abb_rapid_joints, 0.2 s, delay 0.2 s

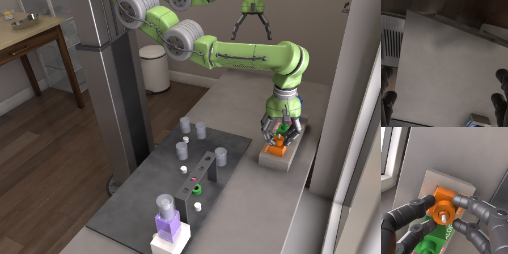R joints 10 30 20 45 141 117 -63, 619 -291 843, 0 0 -100, -97 -24 0, 21, tips 18 -18 146, 18 18 146, -18 18 146, -18 -18 146. L joints 13 -34 81 68 127 152 -62, 428 233 945, 3 -17 -99, 99 17 0, 126, tips 18 74 147, 18 -74 147, -18 -74 147, -18 74 147. Torso joints 743. Base. Camera 662 -1070 1453, -31 74 -59, 94 34 -6
T_ROB_R: MoveAbsJ [9.9,30.1,20.3,44.9,140.8,116.9,-62.8], vmax, fine, tool0;
T_ROB_R: g_MoveTo 20.5;
T_ROB_R: Set_thumb [18.5,-18.2,146.3];
T_ROB_R: Set_index [18.4,18.3,146.5];
T_ROB_R: Set_middle [-18.4,18.0,146.1];
T_ROB_R: Set_ring [-18.4,-18.4,146.2];
T_ROB_L: MoveAbsJ [13.0,-34.1,80.7,67.7,127.4,151.9,-62.0], vmax, fine, tool0;
T_ROB_L: g_MoveTo 126.1;
T_ROB_L: Set_thumb [18.4,74.0,146.6];
T_ROB_L: Set_index [18.4,-74.1,146.5];
T_ROB_L: Set_middle [-18.4,-74.1,146.5];
T_ROB_L: Set_ring [-18.4,74.1,146.5];
Set_torso [742.5];
Set_base [0.0,0.0,0.0];

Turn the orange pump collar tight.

T_ROB_R: MoveAbsJ [9.8,29.1,24.4,40.9,141.3,115.8,-118.9], vmax, fine, tool0;
T_ROB_R: g_MoveTo 16.5;
T_ROB_R: Set_thumb [18.5,-15.7,146.2];
T_ROB_R: Set_index [18.4,14.8,146.5];
T_ROB_R: Set_middle [-18.4,15.4,146.1];
T_ROB_R: Set_ring [-18.4,-15.9,146.2];
T_ROB_L: MoveAbsJ [13.0,-34.2,81.3,67.5,127.1,152.2,-62.2], vmax, fine, tool0;
Set_torso [740.7];
Set_base [0.2,0.0,0.0];
